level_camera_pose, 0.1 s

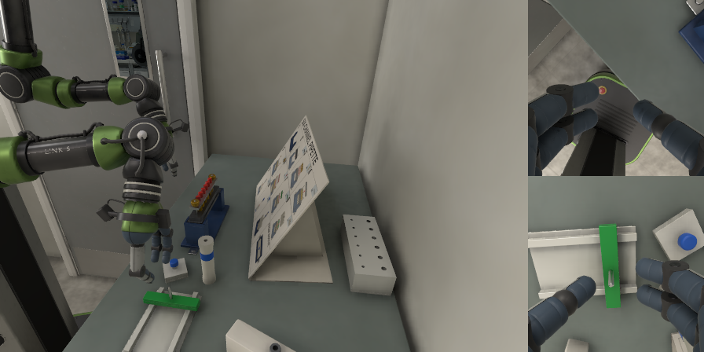R -201 424 418, 1 100 3, 11 -3 99, 30, tips 0 -24 145, 12 23 146, -12 23 146. L -273 413 805, 8 99 14, 55 8 -83, 26, tips 0 22 145, 12 -21 147, -12 -21 147. Base. Camera 533, 1 47 88, 100 -2 0
R450606355501600503511497599030t500500500i500500500m500500500 L432603451508599514555508417026t500500500i500500500m500500500 B500500500

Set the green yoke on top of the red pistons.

R450607353501600503515497599030m500499500 Lm500499500
